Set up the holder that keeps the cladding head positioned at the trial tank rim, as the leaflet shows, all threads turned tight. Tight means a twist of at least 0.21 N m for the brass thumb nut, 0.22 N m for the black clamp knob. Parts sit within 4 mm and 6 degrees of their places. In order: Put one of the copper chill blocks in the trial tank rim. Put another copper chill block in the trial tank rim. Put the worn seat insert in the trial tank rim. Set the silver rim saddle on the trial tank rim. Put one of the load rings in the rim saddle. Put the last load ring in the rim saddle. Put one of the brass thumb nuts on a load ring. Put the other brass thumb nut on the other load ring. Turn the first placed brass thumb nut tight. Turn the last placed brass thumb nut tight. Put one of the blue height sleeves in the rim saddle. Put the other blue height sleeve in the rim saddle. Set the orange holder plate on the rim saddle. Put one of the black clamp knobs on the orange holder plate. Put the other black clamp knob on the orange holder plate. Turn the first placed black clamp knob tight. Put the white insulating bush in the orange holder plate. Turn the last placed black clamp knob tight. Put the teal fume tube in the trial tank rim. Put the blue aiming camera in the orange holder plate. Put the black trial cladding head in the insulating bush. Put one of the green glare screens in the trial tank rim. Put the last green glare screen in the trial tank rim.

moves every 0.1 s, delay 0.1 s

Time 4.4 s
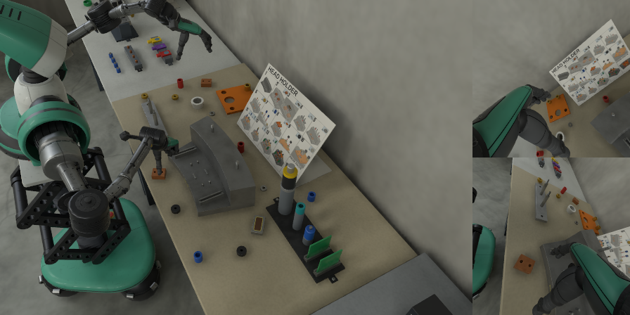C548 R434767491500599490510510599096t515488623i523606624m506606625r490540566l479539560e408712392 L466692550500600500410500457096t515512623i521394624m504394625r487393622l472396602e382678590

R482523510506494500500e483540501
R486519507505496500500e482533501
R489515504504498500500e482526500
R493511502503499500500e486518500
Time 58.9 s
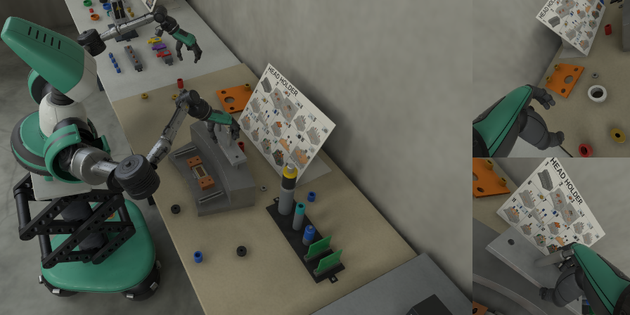C548 R490747502512598483589497545049t515516624i521580625m504580625r487578622l472584610e435701418 L450750629500600500402500518053t515487625i524419626m507419626r490460566l479461559e347728628

R499501500
R499502500
hold
R499502500
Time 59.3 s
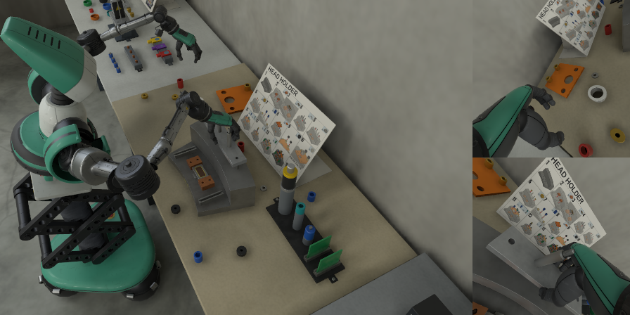C548 R490748502512598483589497545049t515516624i521580625m504580625r487578622l472584610e435702418 L450749629500600500402500518053t515487625i524419626m507419626r490460566l479461559e347728628

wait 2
R499497500
R499492500
R499487501
R499483501
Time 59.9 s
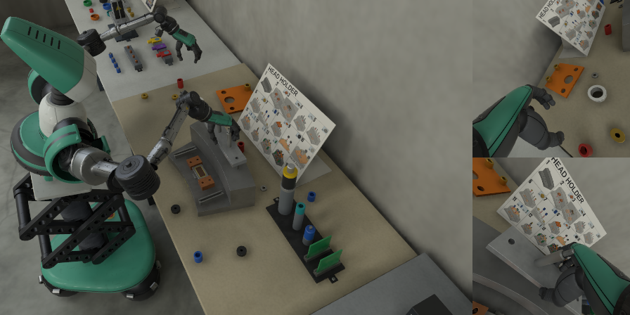C548 R490747502511598482589498545049t515516625i521580625m504580625r487578622l472584610e435701418 L450750629500600500402500518053t515487625i524419626m507419626r490460566l479461559e347728629

R498487500
hold
R499496500
hold
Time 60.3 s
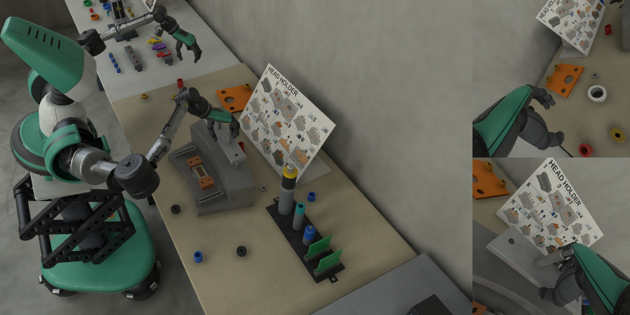C548 R490744502512598483589497545049t515516625i521580625m504580625r487578622l472584610e435701418 L450749629500600500402500518053t515487625i524419626m507419626r490460566l479461559e347728629

hold
hold
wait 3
R498499500
R498501500500499501500
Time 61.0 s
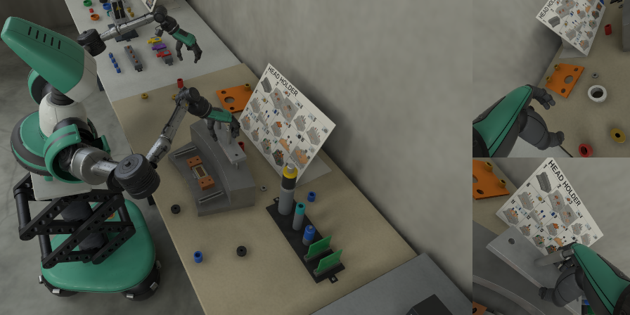C548 R490744502512598483589497545049t515516625i521580625m504580625r487578622l472584610e435701418 L450750629500600500402500518053t515487625i524419626m507419626r490460566l479461559e347728628

R498503499
R498502499e499498500
R498502500499500500500
R499501501
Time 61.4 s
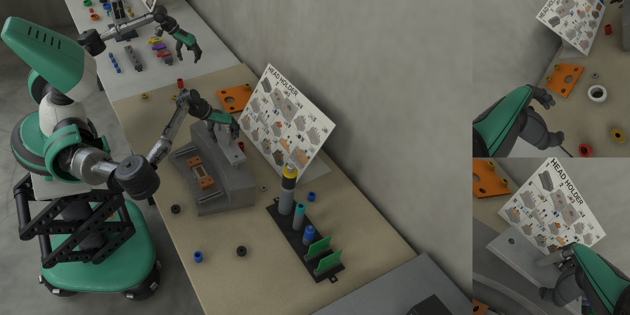C548 R489746502511598483589499546049t515516625i521580625m504580625r487577622l472584610e435701418 L450750629500600500402500518053t515487625i524419626m507419626r490460566l479461559e347728628

R499502500
R499501500
R499501500
R499502500
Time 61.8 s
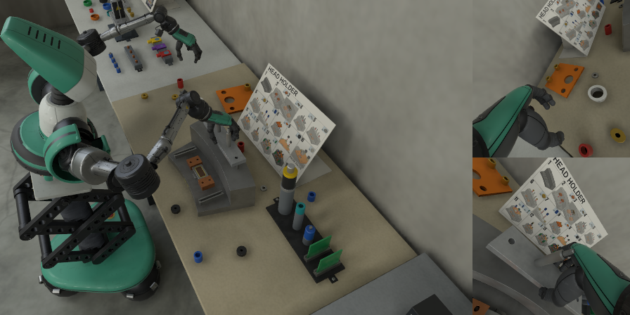C548 R489748502511598482589499546049t515516625i521580625m504580625r487578622l472584610e435701418 L450750629500600500402500518053t515487625i524419626m507419626r490460566l479461559e347728628

hold
hold
R499498500
R499493500
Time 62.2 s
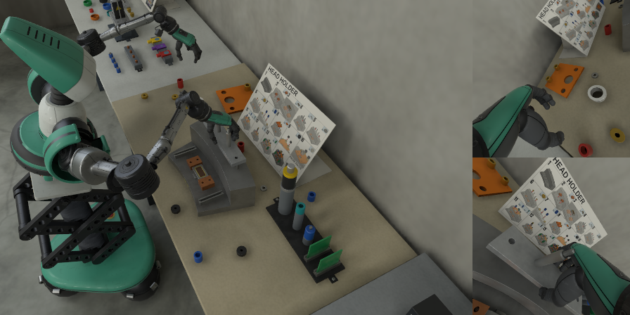C548 R489748502511598482589498546049t515516624i521580625m504580625r487578622l472584610e435701418 L450750629500600500402500518053t515487625i524419626m507419626r490460566l479461559e347728628

R499488500
R499484500
R499486500
hold
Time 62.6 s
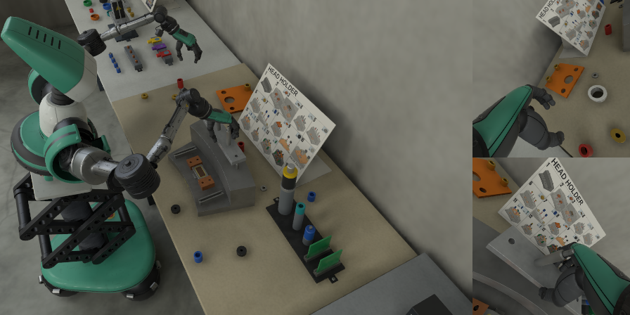C548 R489744502511598482589499546049t515516625i521580625m504580625r487577622l472584610e435700418 L450749629500600500402500518053t515487625i524419626m507419626r490460566l479461559e347728628

hold
hold
hold
R499499500
R500502500500499500500
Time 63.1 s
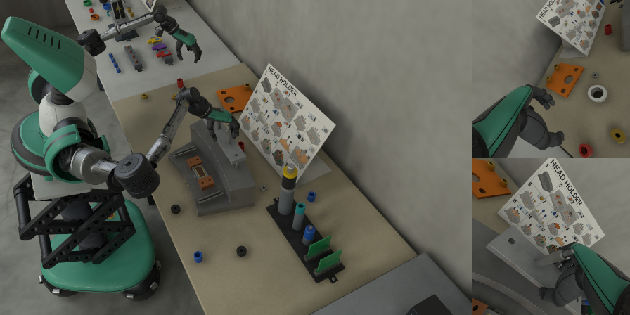C548 R490744502511598482589499546049t515516625i521580625m504580625r487577622l472584610e435700418 L450750629500600500402500518053t515487625i524419626m507419626r490460566l479461559e347728628

R501505499
R501504499
R500502499
hold
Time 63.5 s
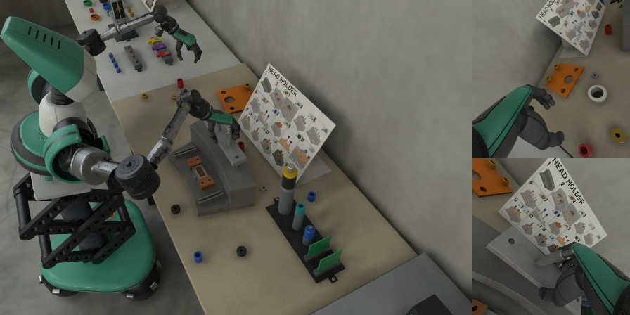C548 R490747502510598482589499546049t515516625i521580625m504580625r487577622l472584610e436701418 L450750629500600500402500518053t515487625i524419626m507419626r490460566l479461559e347728628

hold
hold
R498497501
R498499501
R498500501
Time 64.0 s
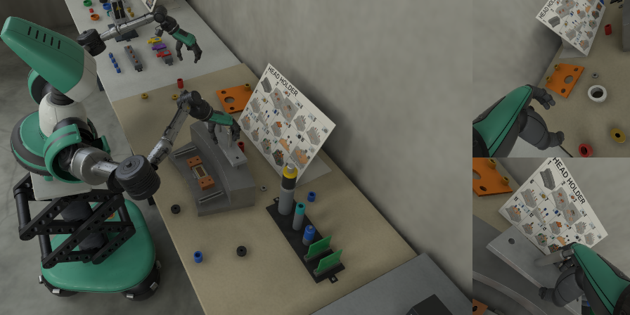C548 R490747502510598482589499546049t515516625i521580625m504580625r487577622l472584610e436702418 L450750629500600500402500518053t515487625i524419626m507419626r490460566l479461559e347728628

R499500500
R499501500
R499502500
R499500500
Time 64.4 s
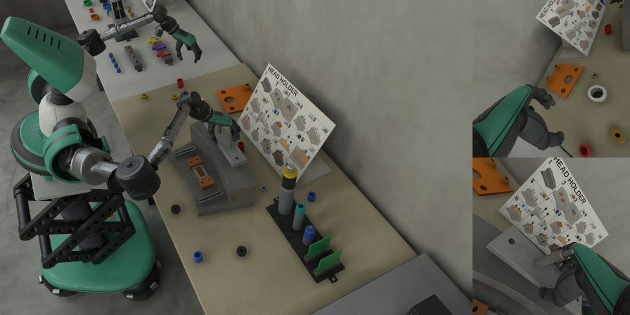C548 R490749502511598482589499546049t515516625i521580625m504580625r487577622l472584610e436702418 L450750629500600500402500518053t515487625i524419626m507419626r490460566l479461559e347728628

hold
hold
hold
R499500500
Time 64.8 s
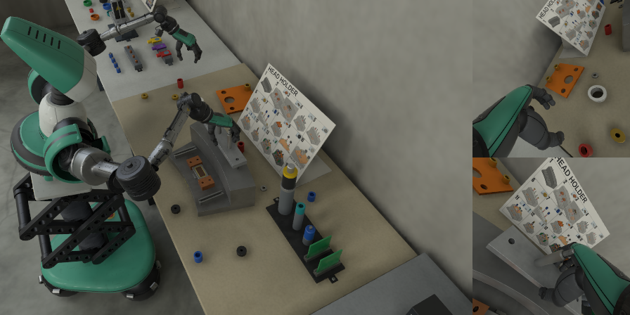C548 R490749502511598482589499546049t515516625i521580625m504580625r487577622l472584610e436702418 L450750629500600500402500518053t515487625i524419626m507419626r490460566l479461559e347728628

R499504500
R499510500e500500500
R499512500e500501499
R498511500e501503500
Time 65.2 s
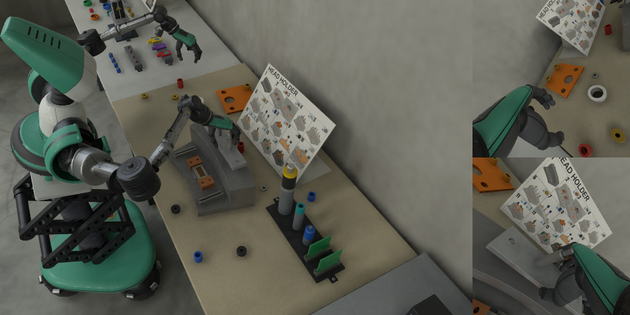C548 R490754502511598482589499546049t515516625i521580625m504580625r487577622l472584610e436703418 L450750629500600500402500518053t515487625i524419626m507419626r490460566l479461559e347728629

R498508500e501504499
R499506500e500501499
R499503500
hold
